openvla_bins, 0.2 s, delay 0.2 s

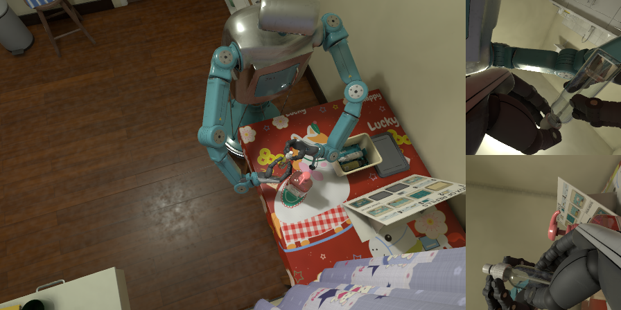R 219 30 1254, 49 -82 -29, 84 54 -8, 25, tips 15 26 124, 19 66 125, 4 66 125. L 234 -1 1209, -62 40 -68, 65 75 -15, 17, tips 15 -30 125, 21 -63 125, 4 -61 124. Base. Camera 2061, 3 -38 -93

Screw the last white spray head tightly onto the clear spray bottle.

128 128 128 128 128 128 26 128 128 128 128 128 128 128 128 128 128 128 128 128 128 128 4 128 128 128 128 128 128 128 128 128 128 128 128
